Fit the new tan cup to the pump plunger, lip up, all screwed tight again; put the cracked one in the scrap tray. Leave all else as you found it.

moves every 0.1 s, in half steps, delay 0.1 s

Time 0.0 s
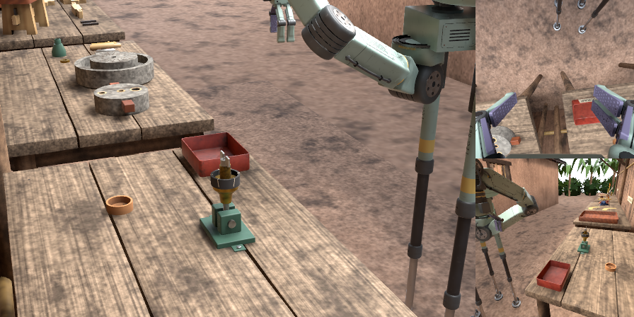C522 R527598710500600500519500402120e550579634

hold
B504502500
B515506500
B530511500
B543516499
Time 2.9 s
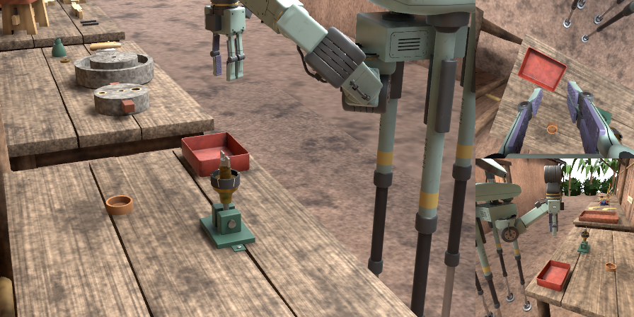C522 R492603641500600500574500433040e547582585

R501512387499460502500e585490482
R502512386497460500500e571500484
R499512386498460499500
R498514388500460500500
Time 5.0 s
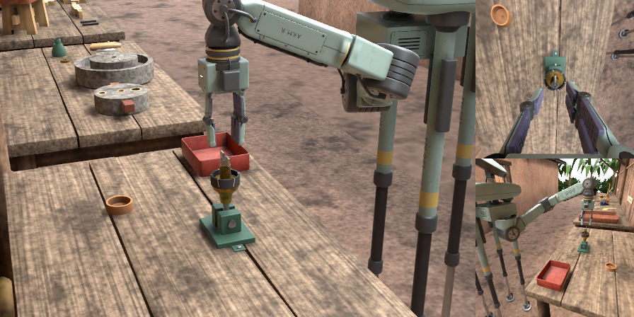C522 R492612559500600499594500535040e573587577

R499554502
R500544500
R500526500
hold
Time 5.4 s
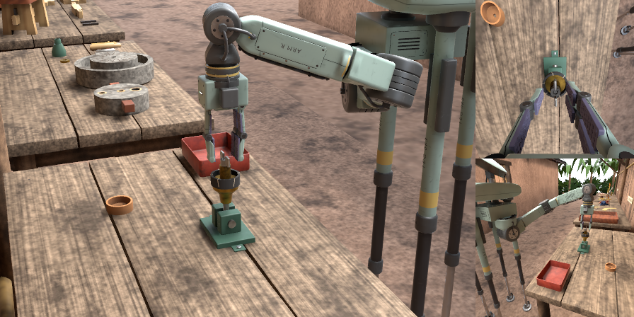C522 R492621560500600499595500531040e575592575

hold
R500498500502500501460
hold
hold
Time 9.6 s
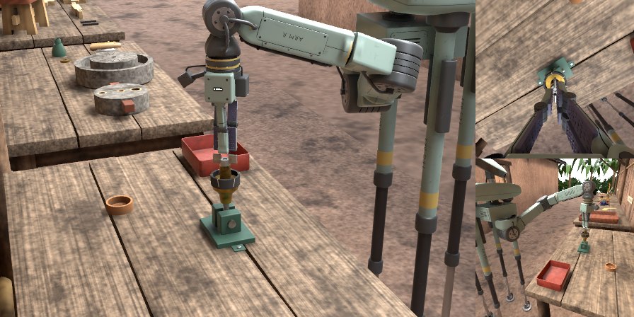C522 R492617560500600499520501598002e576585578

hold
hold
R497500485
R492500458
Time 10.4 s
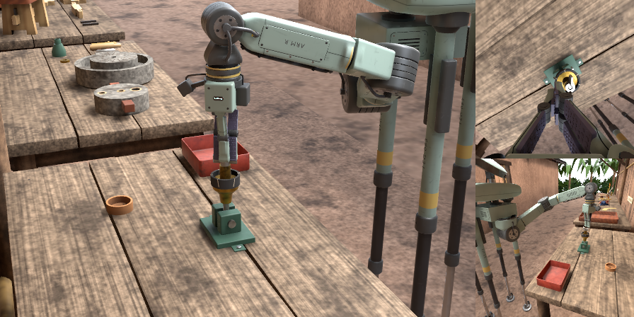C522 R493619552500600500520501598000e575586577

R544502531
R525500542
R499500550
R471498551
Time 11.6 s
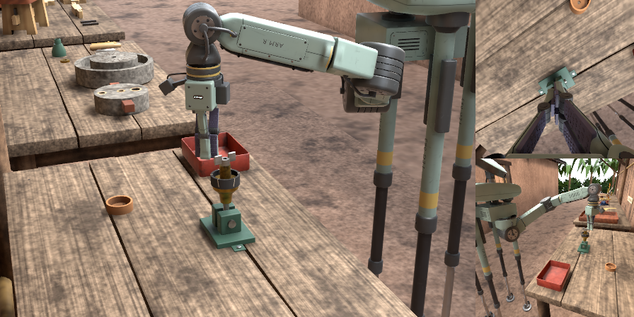C522 R483620558500600500520500598000e567586578

R560500468
R569500485
R567498508
R552498527
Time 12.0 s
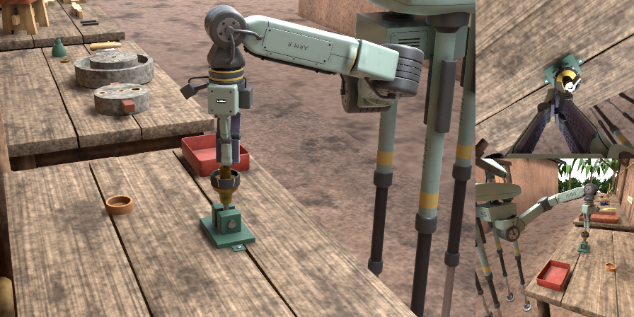C522 R495620553499600499520501598000e576587577

R529500540
R504500551
R474500550
R450500542
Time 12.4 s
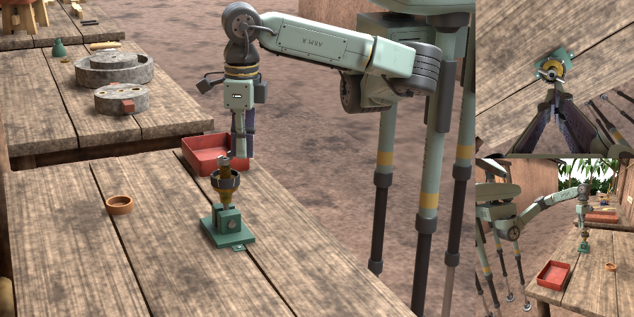C522 R500620561500600499520501598000e585586577

R435500526
R431500505
R437498484
R456500466
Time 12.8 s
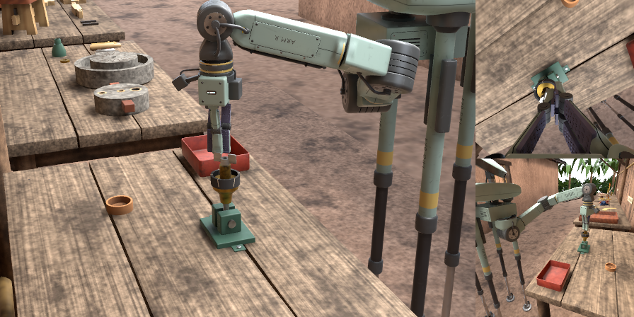C522 R487620565500600500520500598000e574585578

R483500454
R509500449
R537500452
R558500464
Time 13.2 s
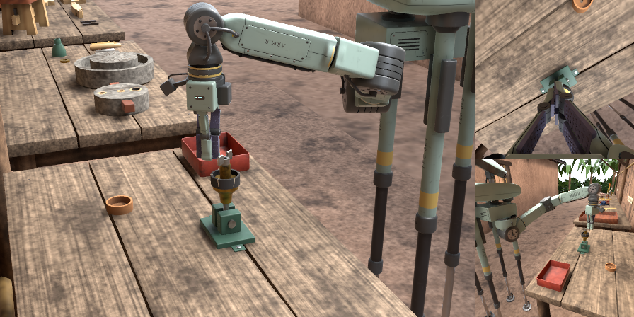C522 R485620556500600500520500598000e568586578

R569500483
R568498504
R554500524
R535500540
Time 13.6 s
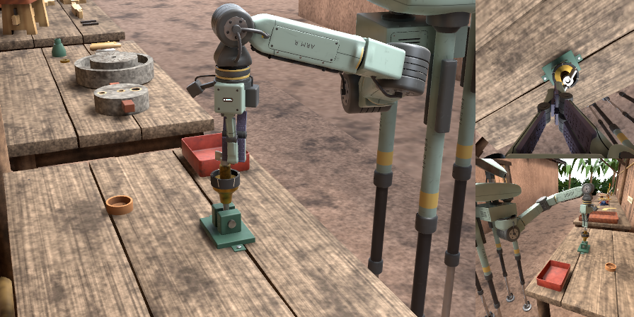C522 R498620554499600499520501598000e580586577

R506500548
R478498551
R454498543
R437500530
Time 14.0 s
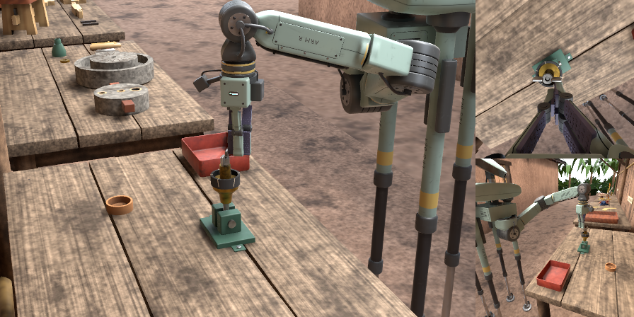C522 R498620563500600499520501598000e584585578

R430500509
R434500487
R454500467
R477500454
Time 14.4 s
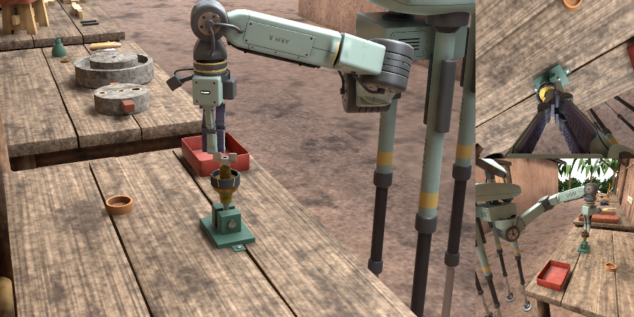C522 R485619564500600500520500598000e572585578

R505500451
R531500450
R555500462
R569500480
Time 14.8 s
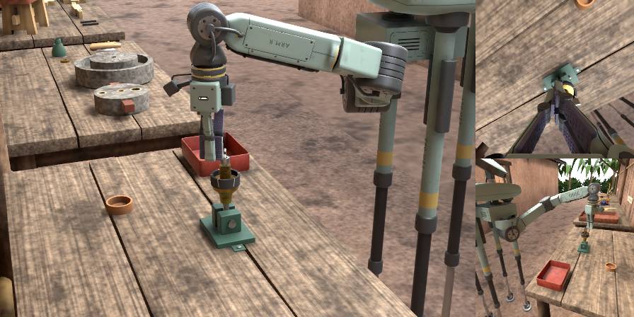C522 R487619554500600500520500598000e569586578

R570500501
R557498521
R535498537
R511500549
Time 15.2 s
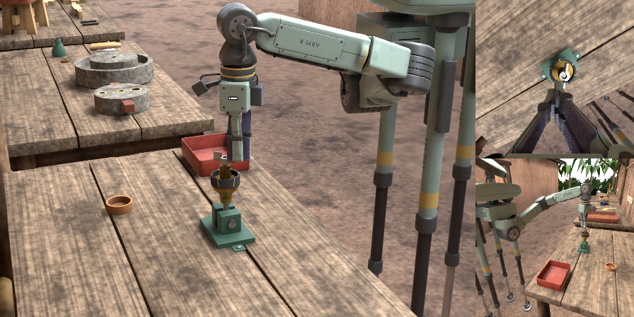C522 R500619555499600499520501598000e582586577

R483500552
R457500545
R440500532
R431500510
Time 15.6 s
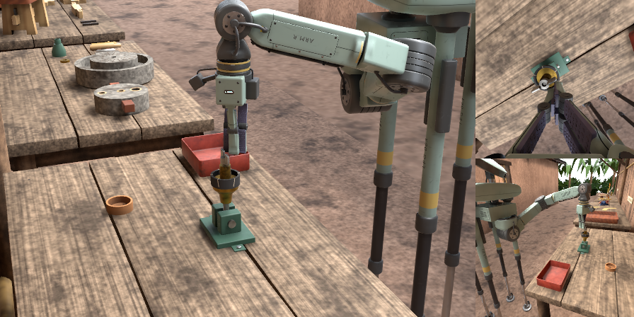C522 R495619565500600499520501598000e582585578

R442490500
R467476497
R500472490500500500540
R524482478
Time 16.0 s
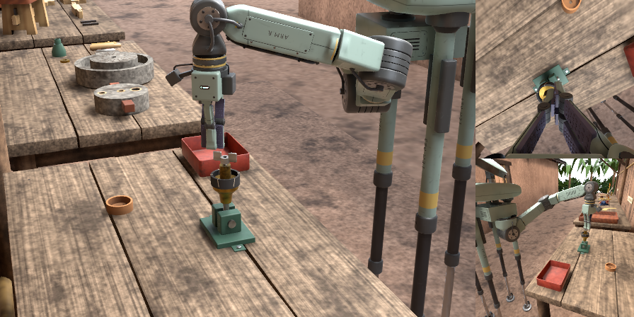C522 R486616565500600499520501598000e571583579

R532496472
R527500475e522512494
R517500485e515514494
hold
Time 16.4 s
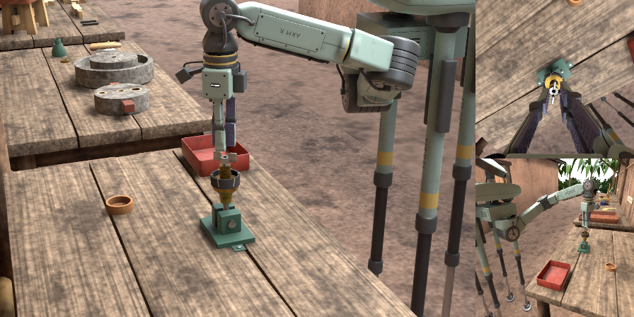C522 R491615560500600500520500598023e575584579

R502500497500500500500
hold
R500500500
R500510500
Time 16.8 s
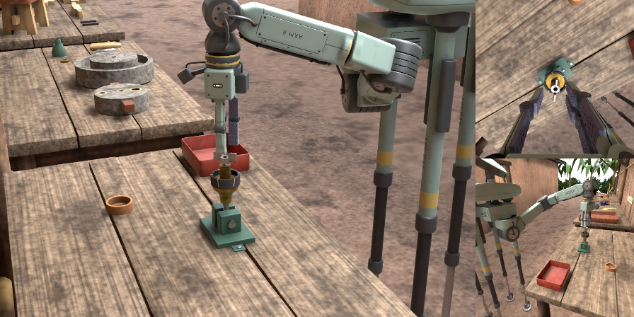C522 R492615560500600500520500598040e575585578

R500524500
R500534500
R500530500
R500520500
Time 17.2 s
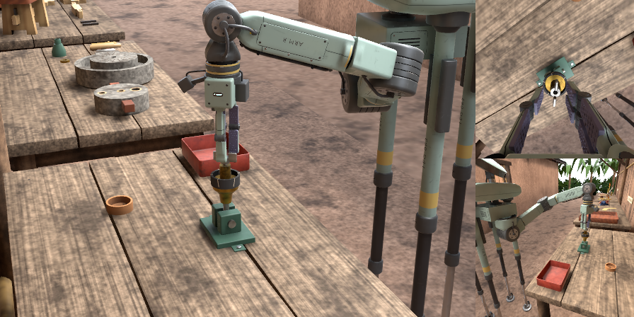C522 R492620560500600500520500598040e576586577

hold
hold
R500498500500500500460
hold
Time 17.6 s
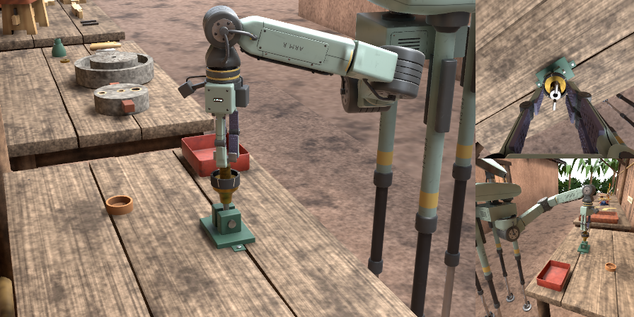C522 R492622560500600500520500598040e577588577

hold
hold
hold
hold
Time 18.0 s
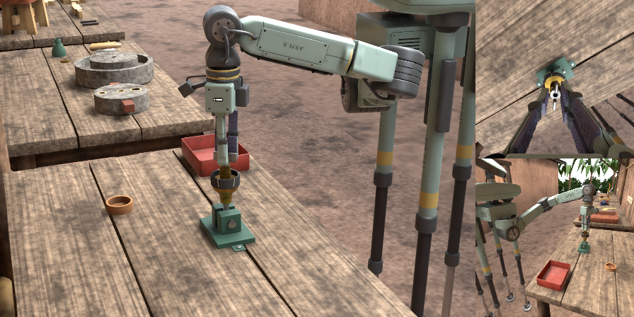C522 R492621560500600500520500598017e577588577

hold
R500500500
R500500500500496500500
R500500500500472500500
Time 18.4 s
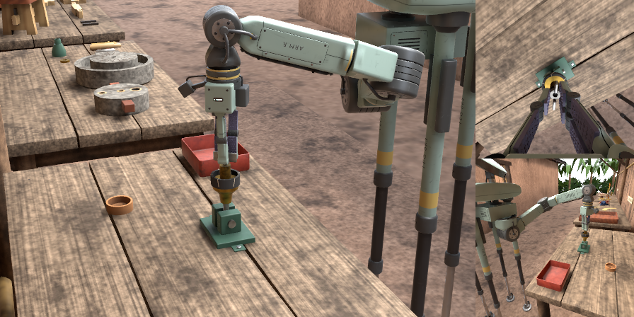C522 R492621560500600500520500598015e577588577

R500500500500442500500
R500498500500414500500
R500498500500396500500e504488505
R500498500500384500500e502498501
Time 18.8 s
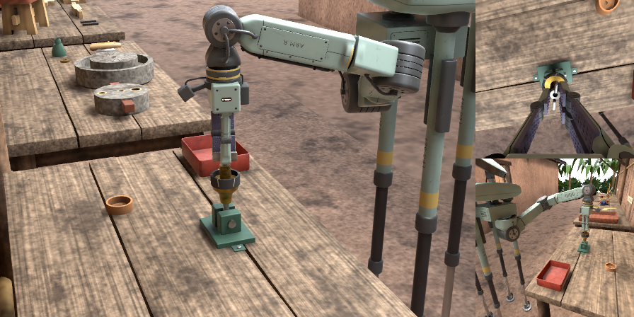C522 R492621560500600500475500597015e577585578

R500498500502384501500e500500500
R500498500502384501500e498504499
R500496500500382500500
R500496500500382500500e500498500
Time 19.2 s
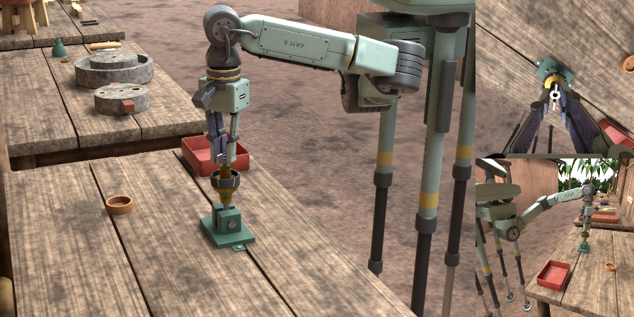C522 R492621560500600500412500547015e577585578

R499496502500384500500e500504497
R499496502500382500500e498502499
R499496502500386500500e499498502
R498494499500400500500e500502500
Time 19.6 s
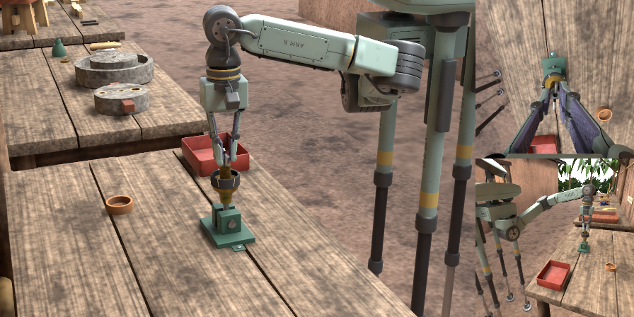C522 R492621560500600500406500467015e577585578

R498494499500422500500
R500498500500454500500
hold
hold
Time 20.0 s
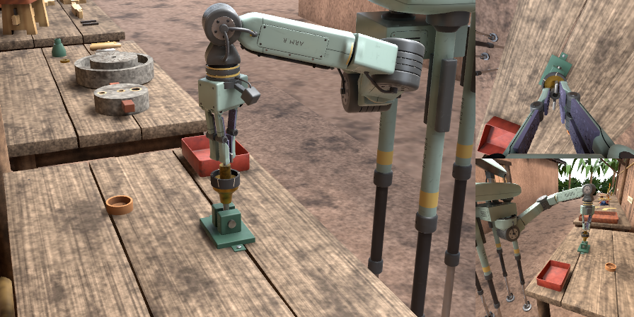C522 R492621560500600500431500428015e577584578

hold
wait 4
R501478508500502500509e497502500
R501460521500506500500e496498502
R498460554499516502500e496496502
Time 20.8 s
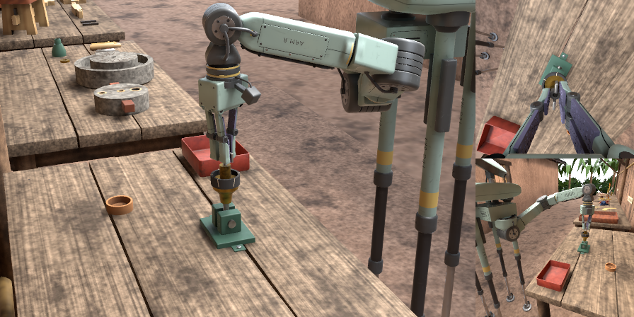C522 R492619560500600500430500428016e577584578

R497476586500526500500e500502500
R497494606500530500500e501504498
R497508609501528498500e503500500
R499536600503528500500e506500499
